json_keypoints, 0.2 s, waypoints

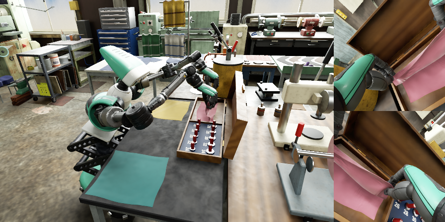R 675 -109 95, 5 -1 -100, 100 2 5, 0, tips 14 40 126, 24 49 125, 7 53 127, -10 43 56, -22 42 51. L 690 88 105, 5 0 -100, -97 22 -5, 0, tips 14 -46 122, 24 -53 126, 5 -52 125, -10 -43 56, -22 -42 51. Base. Camera 633 -1125 606, -16 87 -47, 99 16 -3
{"right": {"points": [669.2, -108.1, 214.6, 665.4, -109.3, 94.2, 685.4, -108.8, 95.2], "thumb": [14.4, 39.9, 125.7], "index": [23.8, 49.2, 125.4], "middle": [7.5, 52.7, 127.1], "ring": [-10.0, 43.2, 55.6], "little": [-21.8, 41.6, 50.6]}, "left": {"points": [683.7, 87.9, 225.2, 680.4, 90.1, 104.9, 699.9, 85.7, 105.9], "thumb": [14.5, -46.0, 122.3], "index": [24.5, -53.3, 126.1], "middle": [5.0, -51.6, 125.4], "ring": [-10.2, -43.4, 55.6], "little": [-21.9, -41.9, 50.6]}, "base": [0.0, 0.0, 0.000]}

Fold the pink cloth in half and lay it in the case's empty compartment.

{"right": {"points": [661.5, -107.1, 203.1, 655.6, -108.3, 82.8, 675.6, -107.8, 83.5], "thumb": [16.6, 62.7, 117.0], "index": [20.7, 39.5, 121.5], "middle": [5.4, 40.6, 121.1], "ring": [-10.3, 42.7, 55.6], "little": [-21.3, 41.2, 51.2]}, "left": {"points": [673.6, 89.7, 211.7, 668.6, 92.1, 91.4, 688.1, 87.7, 92.2], "thumb": [16.5, -57.5, 117.4], "index": [21.1, -42.1, 121.7], "middle": [5.1, -44.3, 121.4], "ring": [-10.2, -43.0, 55.7], "little": [-21.4, -41.6, 50.8]}}
